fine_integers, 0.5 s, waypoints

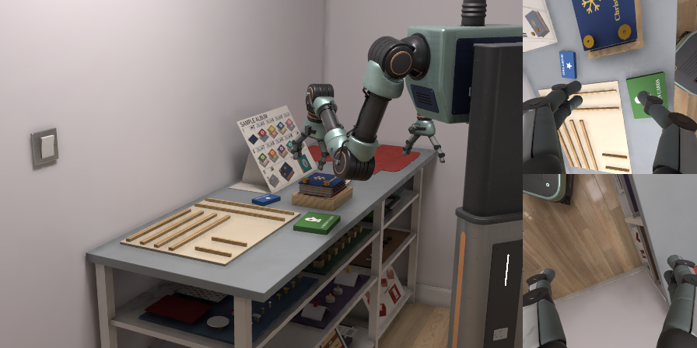R 638 -267 119, 0 -4 -100, 95 32 -1, 126, tips 0 -86 139, 12 85 140, -12 85 140. L 486 285 191, 24 4 -97, -86 -46 -23, 80, tips 0 49 146, 12 -48 146, -12 -48 146. Base. Camera -1508 1193 741, 90 -34 -26, -35 -94 0
63799,-26680,11902,18205,25288,-464,12610,0,-8575,13857,1152,8461,14009,-1151,8458,14025,48620,28462,19128,-25438,15311,-2752,7983,0,4905,14561,1152,-4780,14631,-1151,-4797,14633,0,0,0

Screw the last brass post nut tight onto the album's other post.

63856,-26706,11864,18204,25286,-458,12610,0,-8619,13848,1152,8490,14044,-1152,8494,14052,47983,29909,20345,-25202,15180,-3138,7942,0,4878,14515,1151,-4785,14657,-1152,-4768,14653,12,0,-4
